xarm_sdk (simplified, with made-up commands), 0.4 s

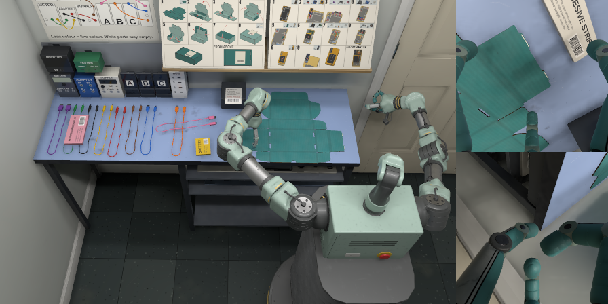R 752 -197 833, 46 61 -64, 39 51 77, 10, tips 0 0 147, 16 10 109, -17 10 108. L 574 388 851, 0 21 -98, 2 98 21, 133, tips 0 75 146, 64 -37 146, -65 -37 146. Base. Camera -622 443 2421, 57 1 -82, 1 -100 -1
right.set_servo_cartesian([751.5, -197.4, 833.2, 129.9, -0.1, 143.2])
right.set_gripper_position(57)
right.move_thumb(0.0, 0.3, 146.7)
right.move_index(16.2, 9.7, 108.6)
right.move_middle(-16.6, 9.7, 108.3)
left.set_servo_cartesian([574.4, 388.0, 850.6, 167.9, -0.1, 178.9])
left.set_gripper_position(796)
left.move_thumb(0.0, 74.9, 146.5)
left.move_index(64.3, -37.4, 146.3)
left.move_middle(-64.6, -37.0, 146.4)
base.move(0.0, 0.0, 0.0)

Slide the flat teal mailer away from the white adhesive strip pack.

right.set_servo_cartesian([750.7, -197.7, 833.2, 130.0, -0.1, 143.2])
right.move_index(16.3, 9.8, 108.5)
right.move_middle(-16.9, 9.8, 108.6)
left.set_servo_cartesian([574.2, 388.7, 839.2, 167.9, -0.1, 178.9])
left.set_gripper_position(800)
left.move_thumb(0.0, 75.3, 146.4)
left.move_index(64.2, -37.2, 146.3)
left.move_middle(-64.0, -37.5, 146.8)
base.move(0.0, -0.2, 0.0)
